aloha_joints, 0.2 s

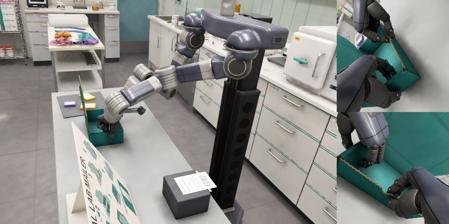R joints 3 25 -39 100 -7 -86 34, 502 -35 910, 5 0 -100, 100 5 5, 0, tips 14 39 124, 23 51 125, 7 51 125, -10 43 56, -22 41 51. L joints -36 69 86 68 -34 -100 -123, 553 90 894, 14 0 -99, 1 100 0, 26, tips 15 -33 124, 23 -74 125, 6 -73 125, -10 -40 66, -21 -39 59. Torso joints 609. Base. Camera 692 1060 1519, -33 -83 -46, -94 34 7
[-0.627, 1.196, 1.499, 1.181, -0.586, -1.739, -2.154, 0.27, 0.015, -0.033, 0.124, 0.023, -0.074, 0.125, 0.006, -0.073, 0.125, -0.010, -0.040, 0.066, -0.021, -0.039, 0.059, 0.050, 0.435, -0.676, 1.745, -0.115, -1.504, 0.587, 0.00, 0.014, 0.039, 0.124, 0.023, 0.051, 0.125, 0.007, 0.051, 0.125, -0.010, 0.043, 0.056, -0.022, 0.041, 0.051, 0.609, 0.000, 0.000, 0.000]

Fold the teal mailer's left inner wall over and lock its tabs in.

[-0.571, 1.206, 1.561, 1.162, -0.530, -1.786, -2.199, 0.01, 0.020, -0.068, 0.106, 0.022, -0.056, 0.120, 0.005, -0.054, 0.118, -0.010, -0.040, 0.063, -0.021, -0.039, 0.056, 0.052, 0.434, -0.676, 1.746, -0.111, -1.503, 0.582, 0.00, 0.016, 0.074, 0.105, 0.017, 0.026, 0.112, 0.005, 0.041, 0.120, -0.011, 0.044, 0.055, -0.021, 0.041, 0.051, 0.609, 0.000, 0.000, 0.000]
